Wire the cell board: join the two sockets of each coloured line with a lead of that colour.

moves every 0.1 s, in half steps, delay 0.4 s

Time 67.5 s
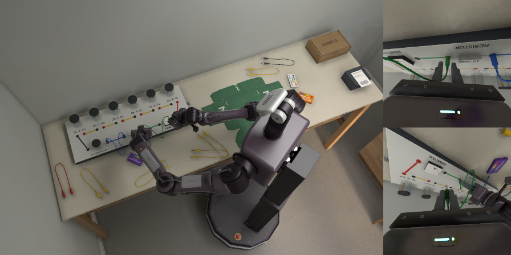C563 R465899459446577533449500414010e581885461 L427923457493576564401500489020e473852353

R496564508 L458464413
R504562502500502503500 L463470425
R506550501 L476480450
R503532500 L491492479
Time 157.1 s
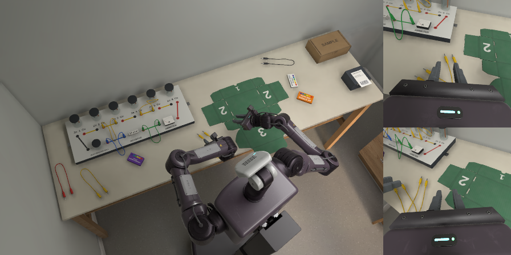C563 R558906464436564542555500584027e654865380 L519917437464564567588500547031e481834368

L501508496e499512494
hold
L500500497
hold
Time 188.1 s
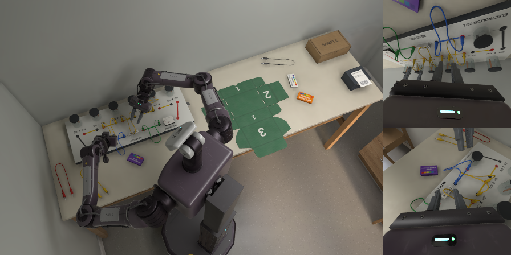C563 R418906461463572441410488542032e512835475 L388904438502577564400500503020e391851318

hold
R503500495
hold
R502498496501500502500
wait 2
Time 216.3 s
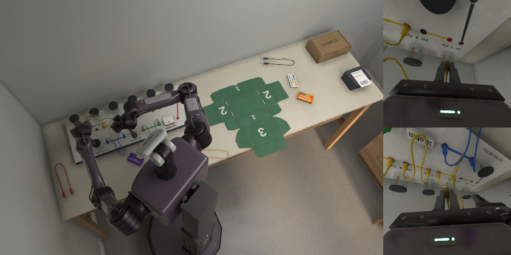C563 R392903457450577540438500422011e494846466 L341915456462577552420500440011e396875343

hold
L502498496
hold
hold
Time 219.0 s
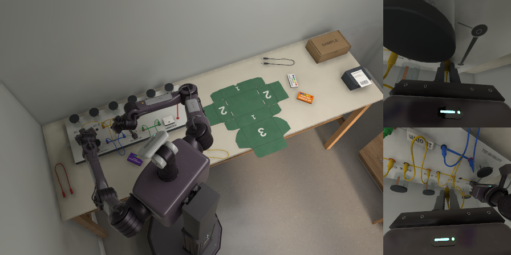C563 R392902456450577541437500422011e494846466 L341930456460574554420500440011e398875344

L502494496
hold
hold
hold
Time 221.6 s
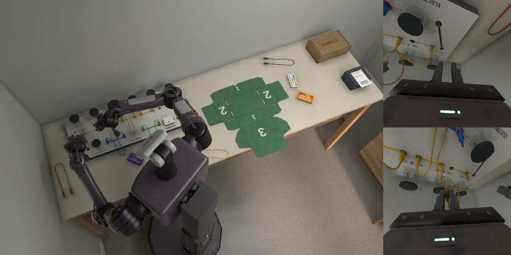C563 R367904461451577540437500422011e474845460 L337905431462576552420500441020e401885327

R504542499
R503524497
R503508497
R503502497
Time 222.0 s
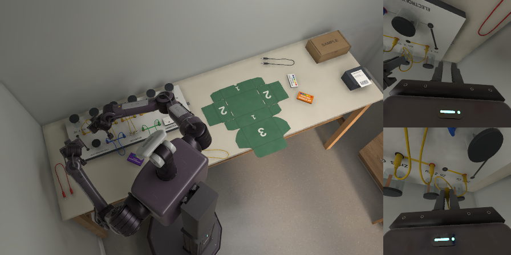C563 R358916462450577541437500422011e468849454 L335904426462576552420500441020e402886325

hold
hold
hold
hold
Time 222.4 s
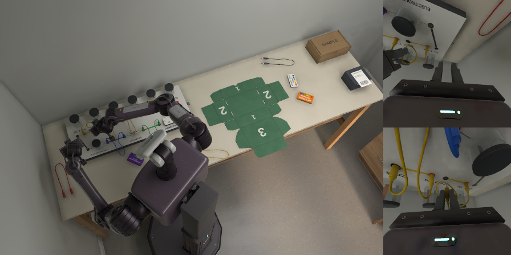C563 R359921462450577541437500422011e468851454 L335904426462576552420500441020e402886325

R504498499e494492499
hold
R503496500
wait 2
R503500500
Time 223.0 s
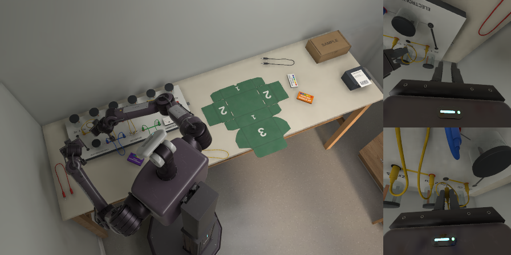C563 R359921462450577541437500422011e468849454 L335904426462576552420500441020e402886325

R503504500
R503510500
R500512500
R502514499
R503514497
R502510499
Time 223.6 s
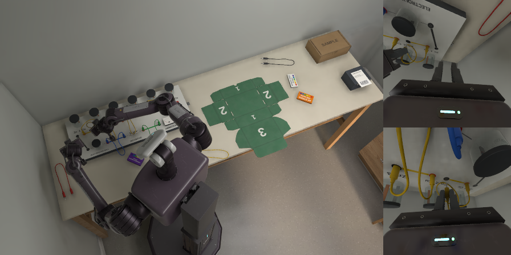C563 R359922462450577541437500422011e468850454 L335904426462576552420500441020e402886325

R502506499
R504504499
hold
hold
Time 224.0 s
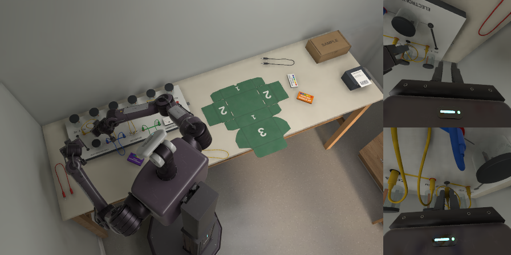C563 R359925463450577540437500422011e467851453 L335904426462576552420500441020e402886325

R503506500
R503514500
R504526499
R504536499
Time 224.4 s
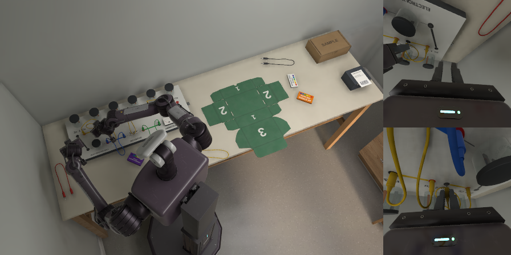C563 R359926462450576541437500422011e467851453 L335904426462576552420500441020e402886325

R504534499
R503532500
R504530499
hold
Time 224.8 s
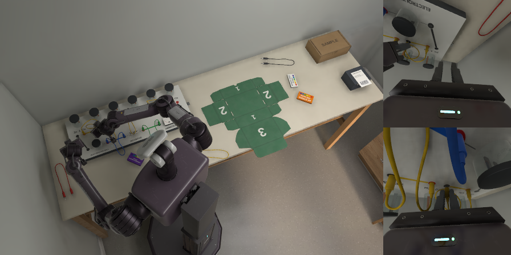C563 R359928462450576541437500422011e467852452 L335904426462576552420500441020e402886325

R504522499
R504512499
R504502499
R504494499
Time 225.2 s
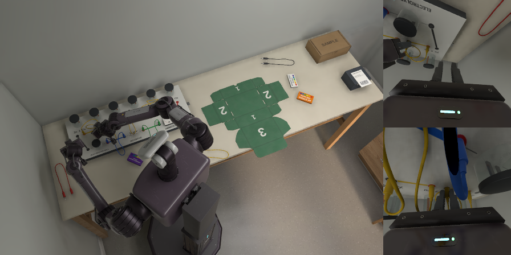C563 R359929463448575542437500423011e467853452 L336904426462576552420500441020e401886325

R504492499
hold
hold
hold
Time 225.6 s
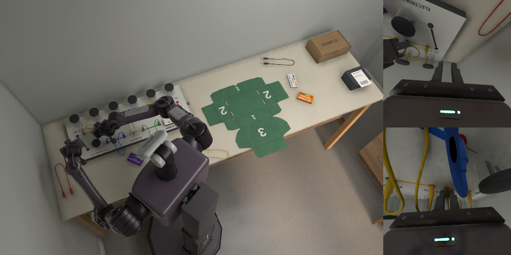C563 R359929463450576541437500422011e467853452 L335904426462577552420500440020e401886325

R503494497
R503496497501500502510 L503498497
R504498499500500500509
R504498499500500500500
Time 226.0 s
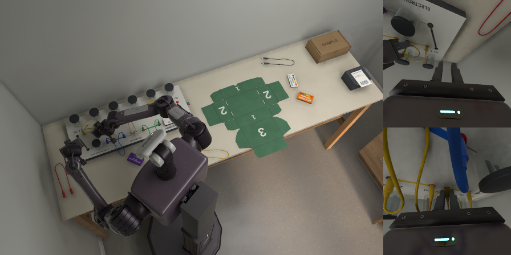C563 R359929463450577540437500422011e467853452 L335904426462576552420500440020e402886325

hold
R503498497 L499498496
R505488496e494492502 L491498476
R511472491e501488507 L482500453
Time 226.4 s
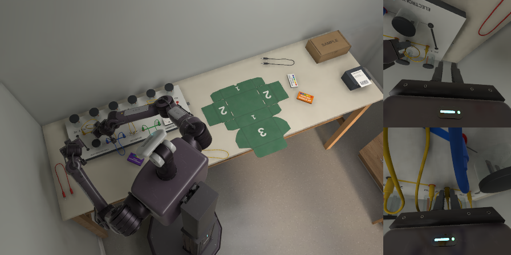C563 R359929463450577540437500422021e467853452 L335904426462576552420500441020e402886325

R520442484e513484516 L476498422
R530420476e519482521 L480498403
R528424477 L512498429
R521438485502496499500 L548498474
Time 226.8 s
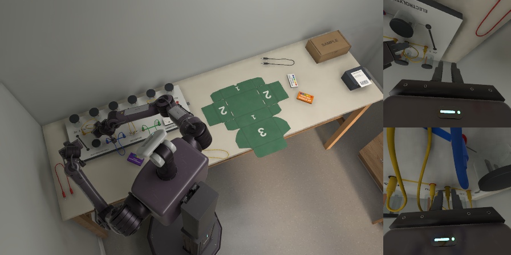C563 R360926462450576540437500422020e468851454 L333904421462576552420500441020e403887323

R516452495507482492500 L589498528
R512460498512464483512 L615500566
R511456501520444476500 L602500569
R510446500525426474500e510442522 L573500552
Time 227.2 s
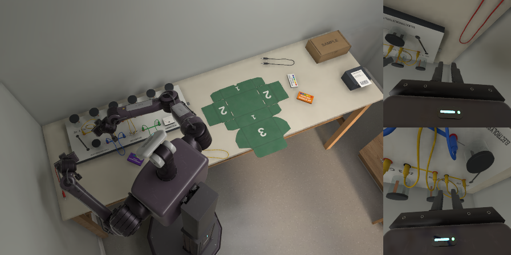C563 R365911457449576540438501421020e473848458 L335904407462576552420500441020e411892319

R509438498528416475500e513436523 L537498527
R510436497530414476500e516440520 L511498507
R510440497531414480500 L502498499
R509448498529414485500
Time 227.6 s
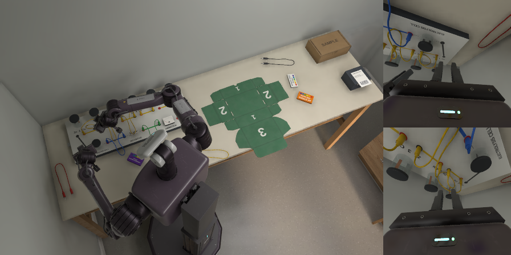C563 R367901458447580530477520405020e475839462 L356904420461577552420500440020e410892315

R510460497530414489500
R510470500531412493500
R510482500532412498500
R510490497531414500500e508478504
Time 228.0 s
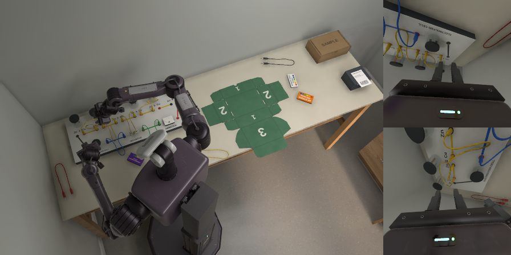C563 R369889458446583515535539415032e479829466 L357904421462576552420500440020e409891315

R510496497532414505500e508478504
R509500498530412509500e504482502
R509510498531412513500
R509520498531414516500
